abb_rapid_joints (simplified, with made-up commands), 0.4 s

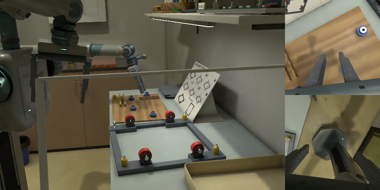R joints 158 42 -131 130 -35 80 -60, 334 -224 356, -21 0 -98, -85 -50 18, 128. L joints 90 101 -90 108 -92 71 3, 443 656 129, 32 -1 -95, -7 -100 -1, 36. Torso joints 662. Base. Camera 710 -953 594, -16 94 -29, 99 16 -3
T_ROB_R: MoveAbsJ [158.2,42.2,-131.4,130.1,-35.2,79.7,-59.5], v10, fine, tool0;
T_ROB_R: g_MoveTo 128.0;
T_ROB_L: MoveAbsJ [90.0,101.2,-90.4,108.2,-91.9,70.7,3.4], v10, fine, tool0;
T_ROB_L: g_MoveTo 36.1;
Set_torso [662.3];
Set_base [0.0,0.0,0.0];

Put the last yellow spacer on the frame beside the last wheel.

T_ROB_R: MoveAbsJ [158.2,42.2,-131.4,130.1,-35.2,79.7,-59.6], v10, fine, tool0;
T_ROB_L: MoveAbsJ [89.7,114.8,-90.5,107.3,-92.0,69.0,2.9], v300, fine, tool0;
Set_base [0.1,0.0,0.0];
